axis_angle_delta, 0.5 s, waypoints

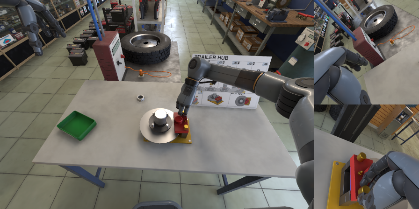R 523 -155 969, 0 2 -100, -84 54 1, 10, tips 17 34 123, 25 61 124, 6 60 124, -13 41 59. L 529 297 1316, 0 0 -100, -100 0 0, 96, tips 17 13 122, 29 -106 123, 6 -107 125, -18 -107 121. Head -2 49. Camera 128 -3 1479, 66 -2 -75, -4 -100 0

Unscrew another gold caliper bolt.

right position: 0.1 0.2 -0.2; rotation: 0.00 -0.01 1.00 63.0; gripper: 0.0; thumb: 0.2 2.3 -0.9; index: -0.1 -1.0 -0.3; middle: 0.0 -1.1 -0.5; ring: 0.0 0.1 -0.2
left position: 0.0 0.0 0.0
